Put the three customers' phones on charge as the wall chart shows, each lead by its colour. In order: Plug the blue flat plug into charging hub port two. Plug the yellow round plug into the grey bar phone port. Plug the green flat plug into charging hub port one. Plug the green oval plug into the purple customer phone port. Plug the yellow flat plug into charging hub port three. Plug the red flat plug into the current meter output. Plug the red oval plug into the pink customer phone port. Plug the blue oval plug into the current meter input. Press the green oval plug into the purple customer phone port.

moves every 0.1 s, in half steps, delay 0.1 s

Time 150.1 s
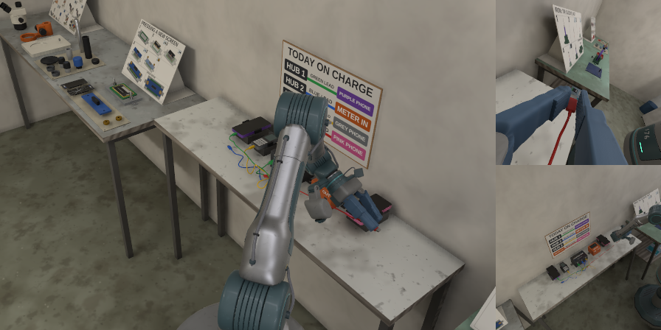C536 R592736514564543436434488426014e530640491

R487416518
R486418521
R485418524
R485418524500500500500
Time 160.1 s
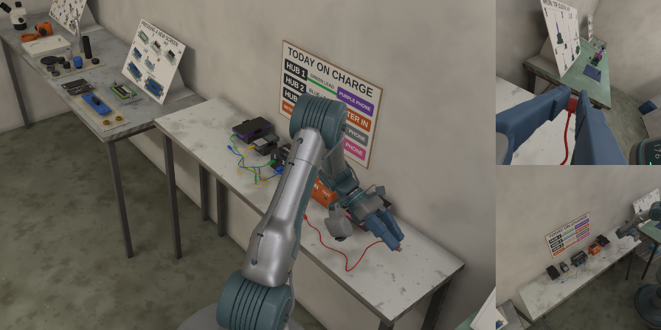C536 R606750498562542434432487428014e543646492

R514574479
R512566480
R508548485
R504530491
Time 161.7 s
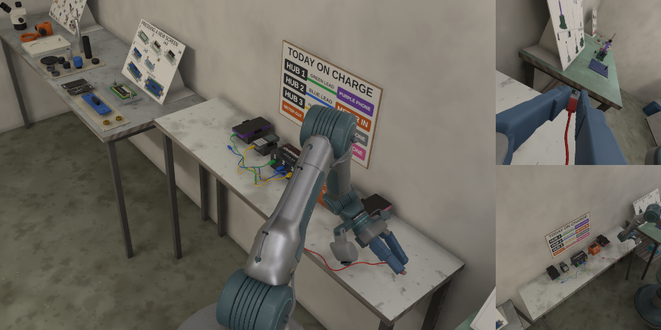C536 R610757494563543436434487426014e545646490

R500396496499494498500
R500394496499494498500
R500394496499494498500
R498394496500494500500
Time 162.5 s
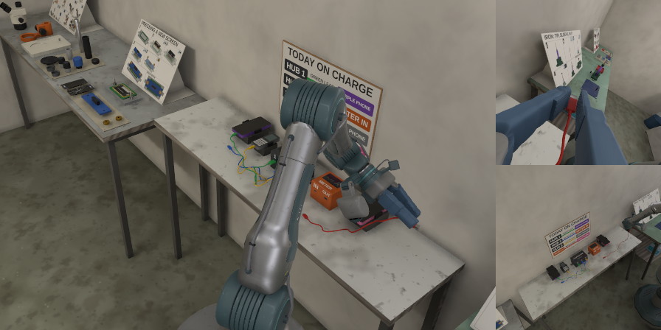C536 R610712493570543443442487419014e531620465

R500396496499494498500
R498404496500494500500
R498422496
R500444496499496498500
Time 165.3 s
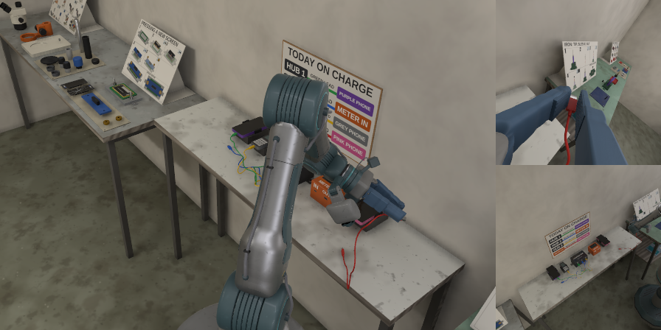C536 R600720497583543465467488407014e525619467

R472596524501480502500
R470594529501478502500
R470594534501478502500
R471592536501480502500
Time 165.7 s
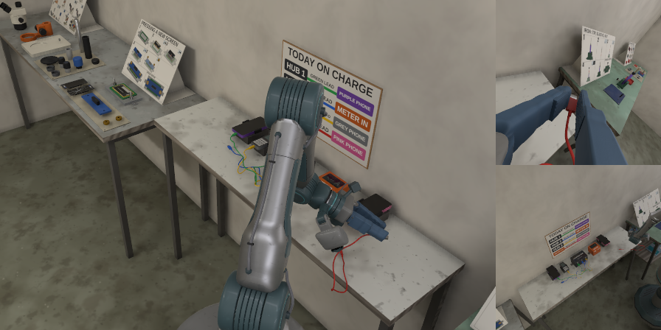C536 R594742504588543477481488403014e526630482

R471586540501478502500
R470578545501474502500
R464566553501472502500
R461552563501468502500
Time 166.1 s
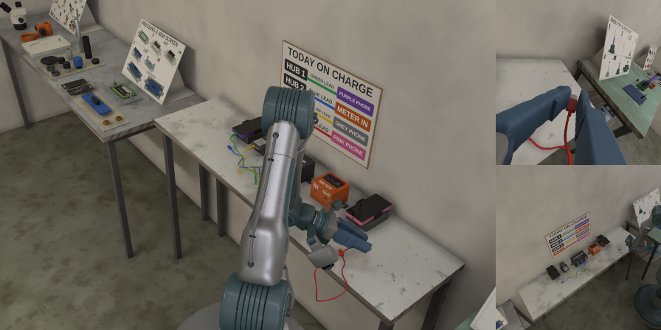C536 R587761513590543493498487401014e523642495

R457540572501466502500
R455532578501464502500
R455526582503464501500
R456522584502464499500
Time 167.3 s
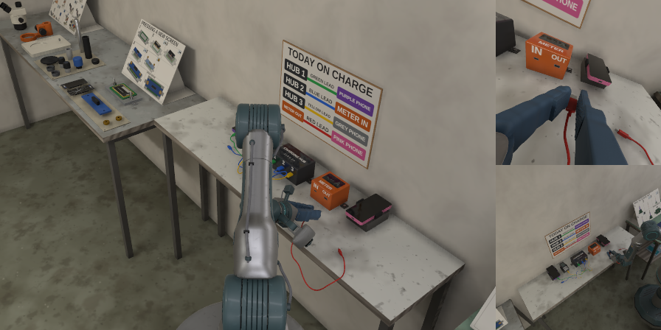C536 R560775571577543547556488418014e509659508

R499498555504488498500
R502496533503494501500
hold
R501494502500498500500
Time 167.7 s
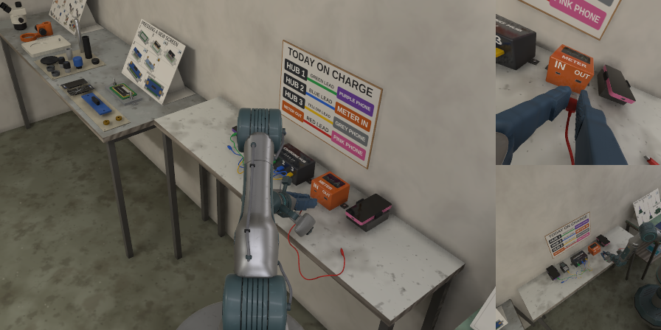C536 R559776582574542553562490422014e510661509

hold
hold
hold
hold
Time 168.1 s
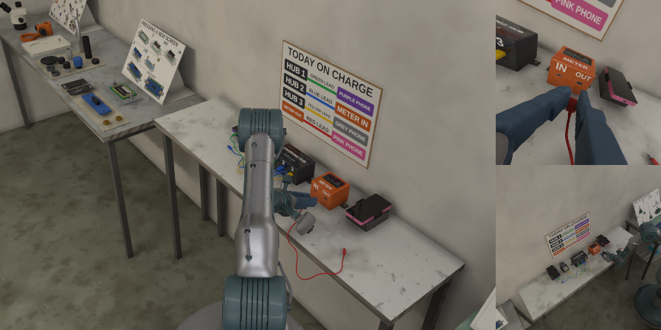C536 R559775582573542553563489423014e511661509

hold
R502496499
hold
hold
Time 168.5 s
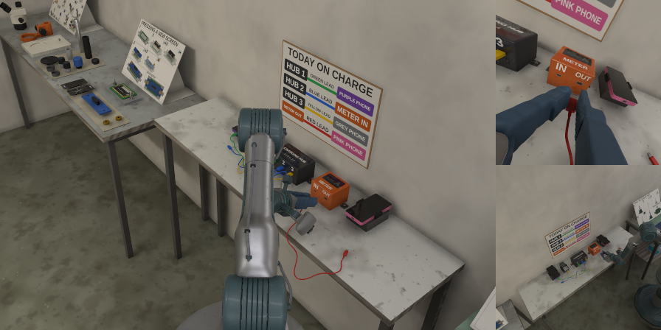C536 R560775582573542553562489423014e511661509

hold
R504498500
R513500502
R522502504
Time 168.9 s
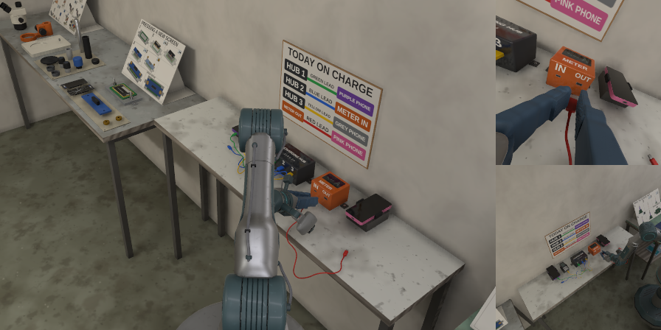C536 R561776583573542553562489423014e512662509

R529502507
R528502510
R524500512
R516498509
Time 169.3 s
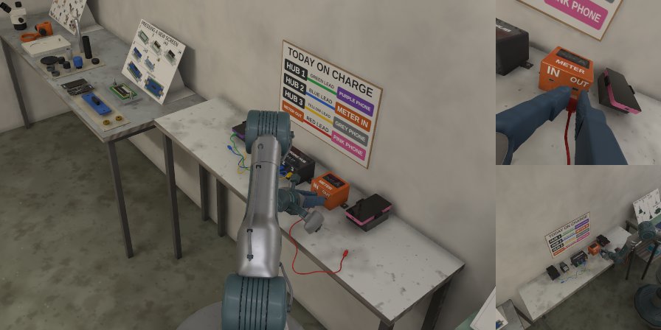C536 R567777585573542553562489423014e516664510

R507496505500500500500
R503496501
hold
hold
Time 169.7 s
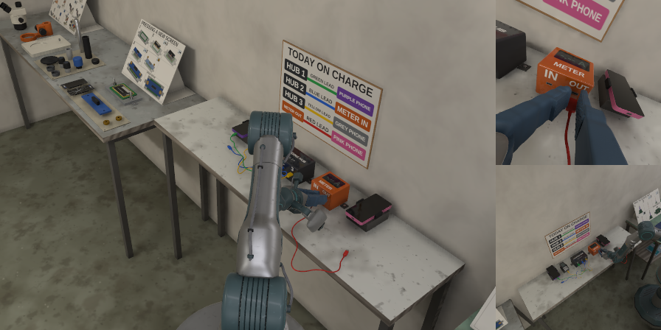C536 R568777587573542553562489423014e517664510

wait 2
R501496497
R504496500500502500500
R506496503
R506496503
R506496503
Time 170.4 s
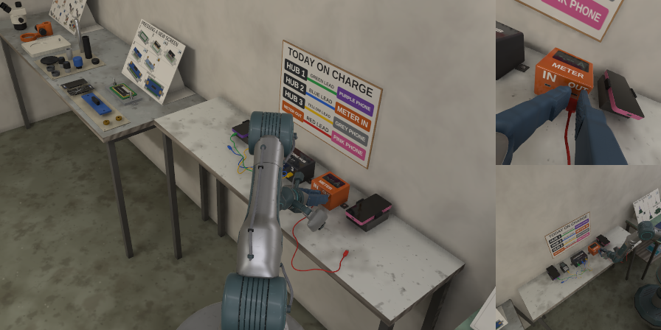C536 R569777587574542552562489422014e517664510

R506496503
R505496502
R505496502
hold
R506496503
hold
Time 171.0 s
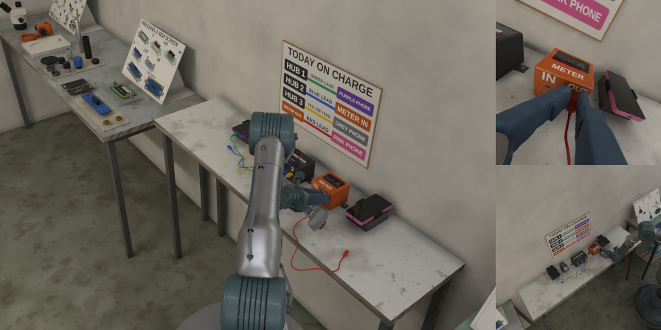C536 R570777588574543552562489422014e518665510

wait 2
R509494504505500493500
R512492505509500486500
R513490507512500485500
R513488507512500485500
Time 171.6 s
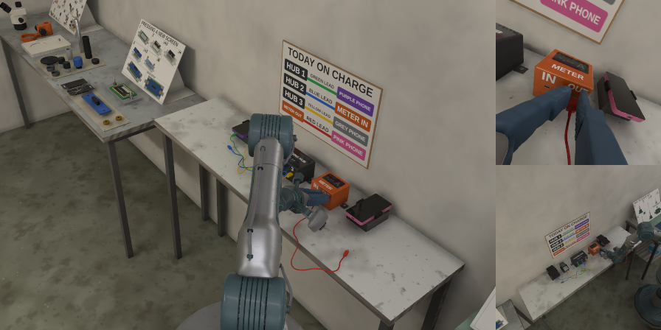C536 R570777588576537554561488422014e517668512

R513486507512500485500
R513486507512500485500
R515486508514500484500
R515486508513502482500
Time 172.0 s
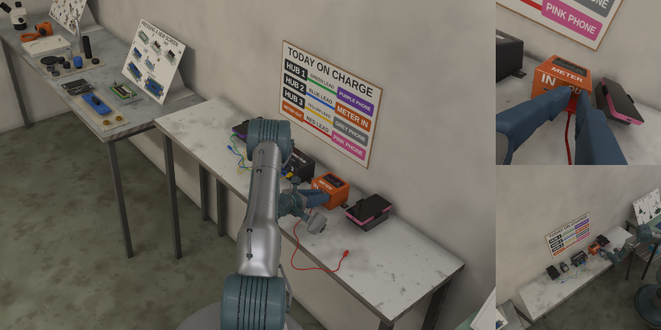C536 R570776588578525557561489422014e517673514

R514486506514502484500
R514486506512502485500
R515488508
R515490508506502495500
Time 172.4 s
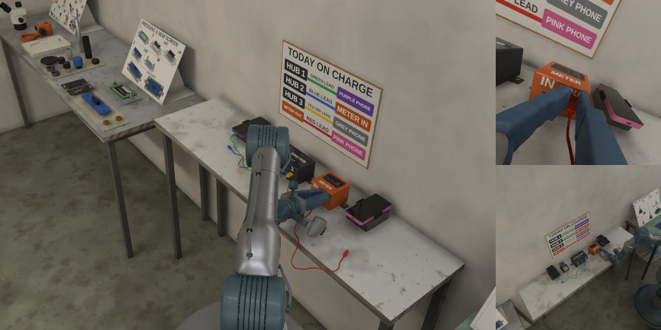C536 R570775588580513558560489421014e516678516

hold
R515490508
hold
R516490509
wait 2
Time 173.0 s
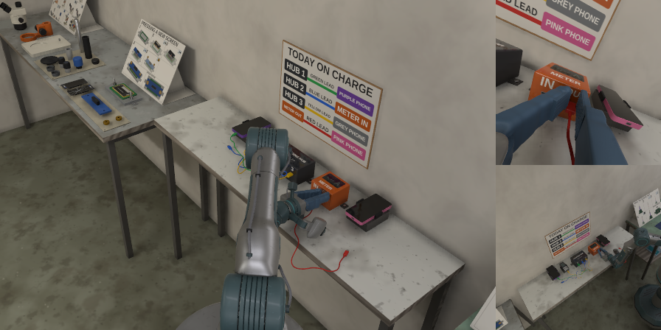C536 R570775588580512558559489420014e516679516

R504494500502500499500
R504490500
hold
R506490499502502499510
R506490499502502499508
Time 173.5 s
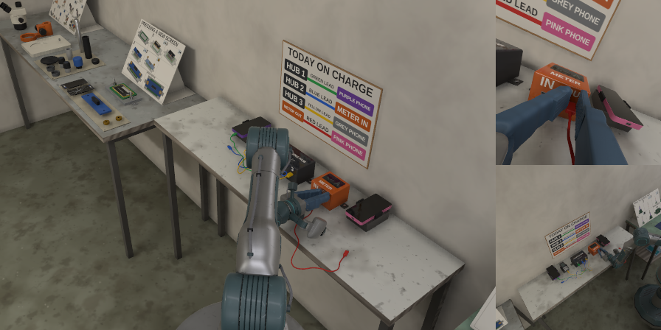C536 R570774588580512558560489420014e516678516

R505490497
R498492492504500503500
R491494487503498505500
R480498483504496507500
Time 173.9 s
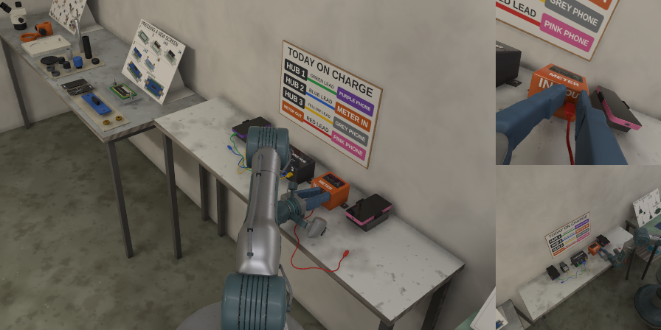C536 R571774588580512558559491420022e516677515

R475498484504496507500
R481498490503498505500
R487496498502500504503
R493498504
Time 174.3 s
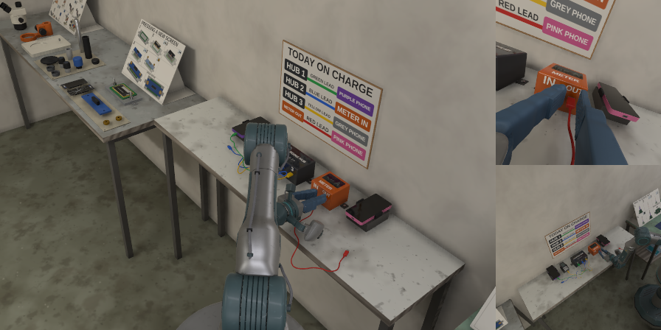C536 R567774585578515560561495421022e514675515

R494496505
hold
hold
hold
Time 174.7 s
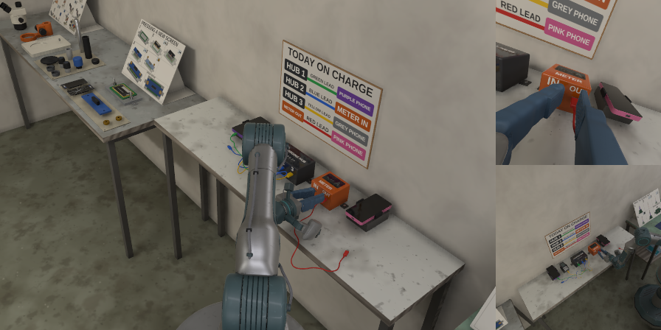C536 R566774586578515560561495421025e513675515

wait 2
R502498499
R506498503
R509498504
R510496506
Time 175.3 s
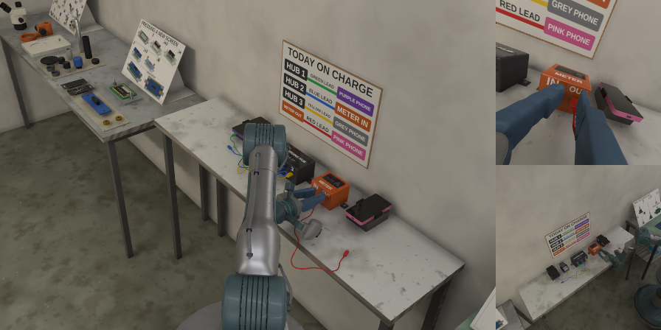C536 R567774587578515560561495421025e514675515

R510496506
R510496506
R510496506
R510496506
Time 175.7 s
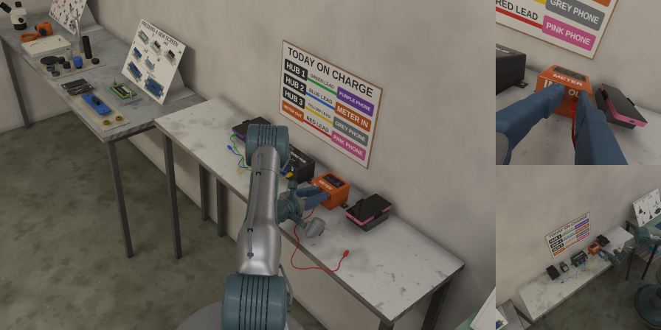C536 R569774589579515560561495421025e516676515

R509496504
R511496508
R513496507
R514496509
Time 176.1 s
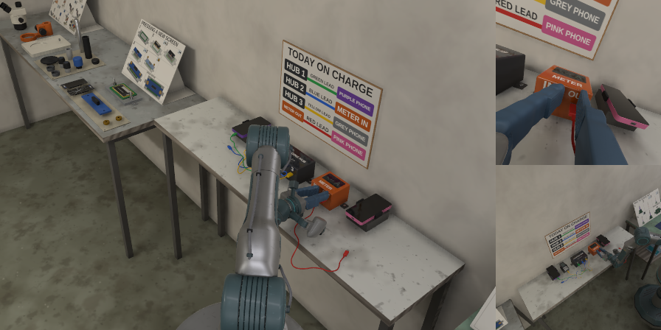C536 R570774589578515560561495421025e516677515

hold
hold
R502498499500500500503
R502496499
R500494496
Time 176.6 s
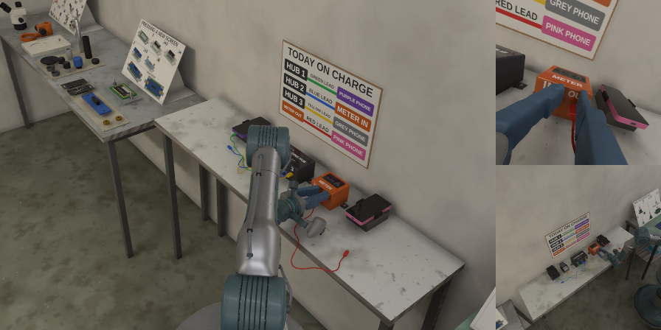C536 R570774589579514560561495421028e516677515

R499490494
R493478488
R483466484
R470454477
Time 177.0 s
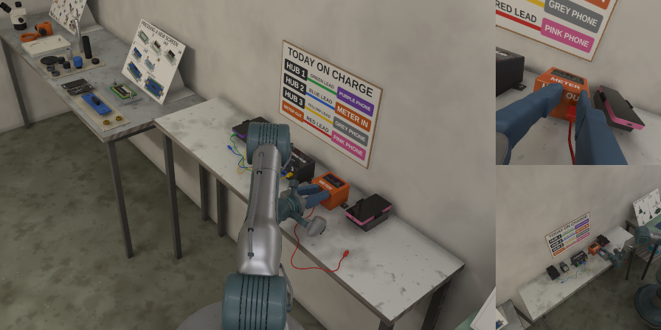C536 R568770588578515560561495421028e515672514

R463448472
R461450469
R460456471
R467468477
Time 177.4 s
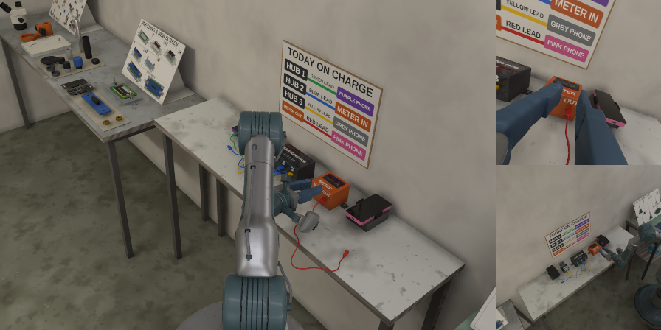C536 R560760582578515561562495421028e509662510

R477480483
hold
hold
hold
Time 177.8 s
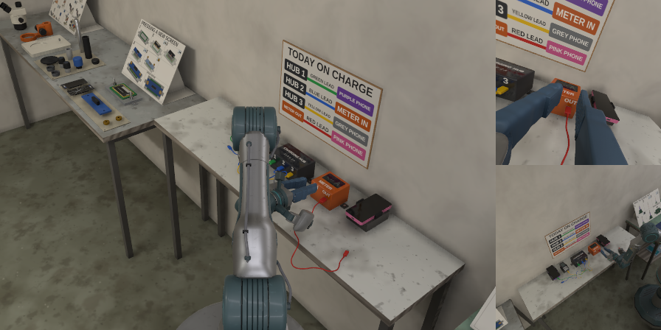C536 R558758580578515560561495421028e507659508

R498496496
hold
R495496496
hold
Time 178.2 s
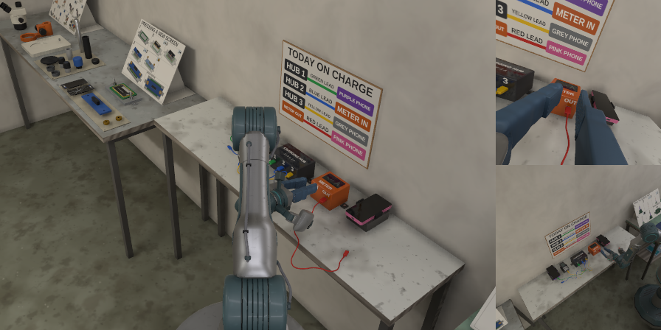C536 R557758579578515560561495421028e507659508

hold
hold
B499502500
B498507500
B496515500
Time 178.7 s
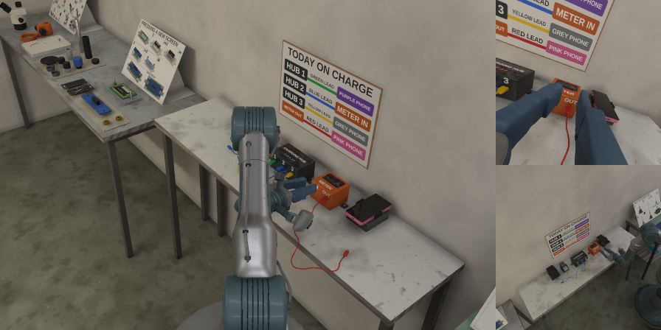C536 R557758580578515560561495421028e506659509

B493523500
B491531500
B489538500
B487545500
